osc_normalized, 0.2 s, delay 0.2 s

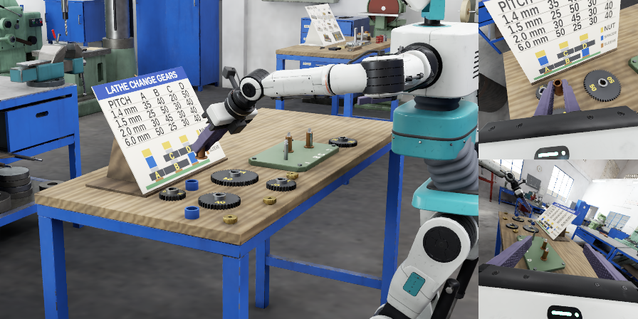R 366 -179 1036, 56 82 -7, 81 -54 22, 128. L 493 490 988, 70 -20 -68, -27 -96 0, 20. Base. Camera -474 2008 1441, 48 -84 -26, -87 -49 0

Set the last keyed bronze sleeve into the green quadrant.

[0.000, 0.000, 0.000, 0.000, 0.000, 0.000, -1.00, -0.082, -0.288, 0.004, 0.006, -0.001, -0.184, 1.00, 0.000, 0.000, 0.000]
